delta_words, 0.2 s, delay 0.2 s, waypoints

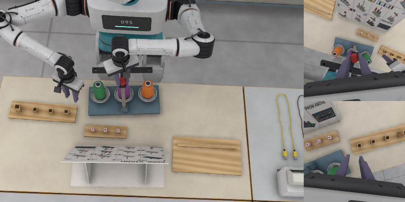R -310 1547 724, -4 100 -8, -89 0 46, 36. L -72 1369 718, 0 100 -1, -90 0 -43, 30. Base. Camera 1677, 3 91 42, 100 -4 0

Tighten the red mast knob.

R right 0 L left 1 away 1 tipaway 1 cw 8 close 10 B501500500
